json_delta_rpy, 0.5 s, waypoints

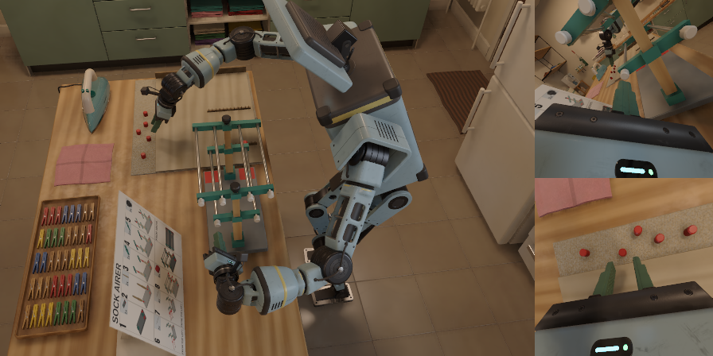R 725 -228 71, 47 1 -88, 3 -100 0, 32. L 507 366 158, 11 -99 -7, -65 -2 -76, 0. Base. Camera 477 1202 1384, -9 -65 -76, -99 11 2

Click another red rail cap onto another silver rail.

{"right": {"position": {"x": 27.0, "y": 3.0, "z": -51.6}, "rotation": {"roll": 0.1, "pitch": -0.4, "yaw": 0.0}}, "left": {"position": {"x": 0.5, "y": 0.1, "z": -0.4}}, "base": {"forward": 0.0, "left": 0.2, "turn_left": 0.0}}
